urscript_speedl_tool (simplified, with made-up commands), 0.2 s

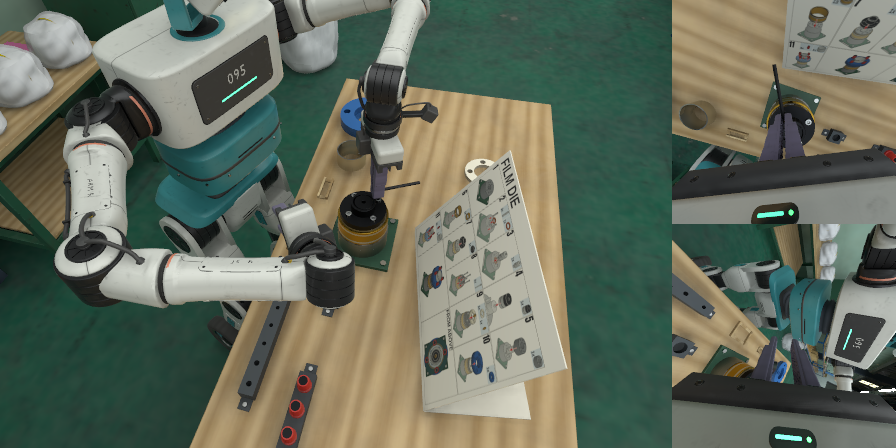R -112 591 474, -36 50 79, -21 -86 45, 26. L 71 665 606, 0 100 0, 21 0 -98, 5. Base. Camera 824, -2 79 61, 100 3 0

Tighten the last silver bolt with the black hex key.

right: speedl(in_tool([0.000, 0.000, 0.000, 0.00, 0.00, 0.00]), a=5)
right: rq_move(204)
left: speedl(in_tool([0.000, -0.010, 0.000, 0.01, 0.04, 2.17]), a=5)
left: rq_move(255)
set_base([0.000, 0.000, 0.00])
